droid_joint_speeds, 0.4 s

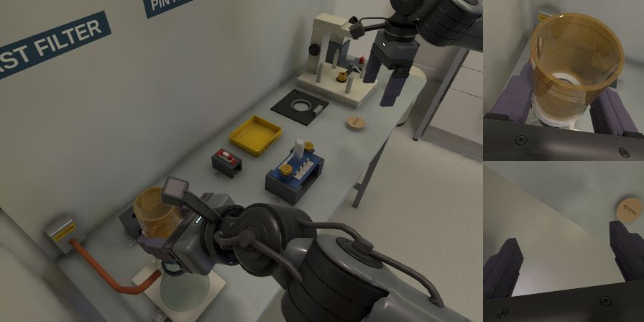R joints 23 -8 -41 87 35 -112 128, 463 28 1045, -1 6 -100, 86 -51 -4, 94. L joints -34 33 30 108 -15 -31 -130, 414 605 1055, 76 36 -54, 43 -90 0, 58. Torso joints 617. Base. Camera 143 650 1456, 57 -40 -72, -58 -81 -1

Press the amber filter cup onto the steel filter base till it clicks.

[0.00, 0.00, 0.00, 0.00, 0.00, 0.00, 0.00, 0.00, 0.00, -0.01, -0.01, 0.00, 0.04, -0.01, -0.02, 0.08, 0.000, 0.000, 0.000, 0.000]
